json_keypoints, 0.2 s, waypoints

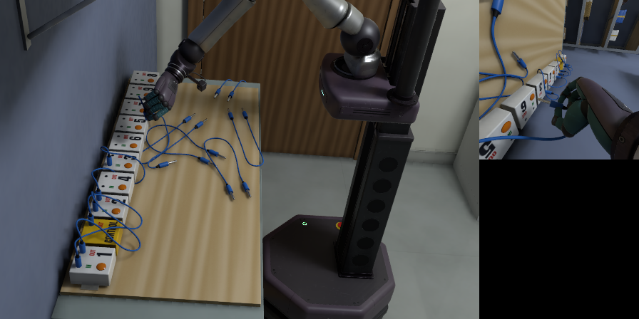R 676 197 148, 78 21 -59, -26 97 0, 2, tips 18 34 106, 18 57 108, 6 45 63, -10 42 56, -22 41 51. Base. Camera 455 1614 1111, -4 -79 -61, -100 -1 7
{"arm": {"points": [582.7, 171.7, 219.6, 678.6, 186.7, 148.2, 672.9, 207.7, 148.3], "thumb": [17.7, 34.2, 106.3], "index": [18.3, 57.4, 108.1], "middle": [6.5, 44.5, 62.8], "ring": [-10.0, 41.9, 56.4], "little": [-21.7, 41.5, 51.3]}, "base": [0.0, 0.0, 0.000]}

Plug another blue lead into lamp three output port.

{"arm": {"points": [621.5, 218.2, 210.5, 721.8, 247.5, 150.8, 714.4, 266.1, 150.8], "thumb": [17.6, 40.9, 103.3], "index": [19.4, 51.2, 104.7], "middle": [6.5, 44.6, 62.7], "ring": [-9.5, 40.7, 57.5], "little": [-21.1, 40.6, 51.9]}, "base": [0.0, -0.3, 0.000]}
